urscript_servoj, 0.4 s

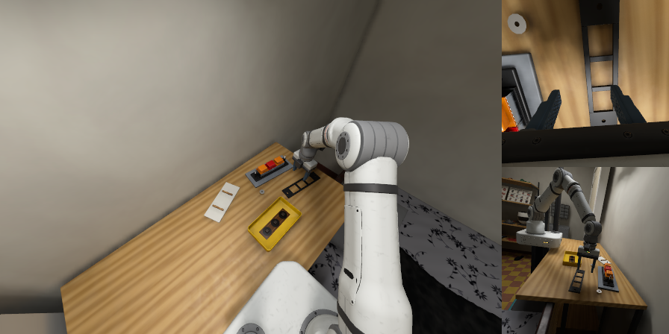R joints -40 50 85 0 46 -127, 533 399 952, 0 0 -100, -21 -98 0, 65. Torso joints 606. Base. Head 45 50. Camera -22 204 1633, 46 45 -76, 71 -71 0
servoj([-0.7021, 0.8659, 1.4779, -0.0036, 0.8019, -2.2252])
rq_move(104)
set_torso([0.606])
set_base([0.000, 0.000, 0.0000])
set_head([0.7829, 0.8711])

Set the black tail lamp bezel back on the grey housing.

servoj([-0.6652, 0.8721, 1.5597, -0.0087, 0.7165, -2.2585])
